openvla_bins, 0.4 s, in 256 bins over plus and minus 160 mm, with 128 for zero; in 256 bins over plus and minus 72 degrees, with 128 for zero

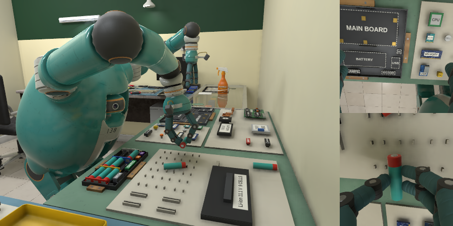R 45 86 769, 20 96 17, -94 14 32, 12, tips 0 -16 145, 12 13 146, -12 13 146. L 101 -145 1122, 1 97 24, -29 23 -93, 126, tips 0 75 145, 12 -74 147, -12 -74 147. Base. Camera 327, -2 -97 -24

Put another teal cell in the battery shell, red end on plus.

128 128 128 128 128 128 0 128 128 128 128 128 128 128 128 128 128 128 128 128 128 128 255 128 128 128 128 128 128 128 128 128 58 105 128
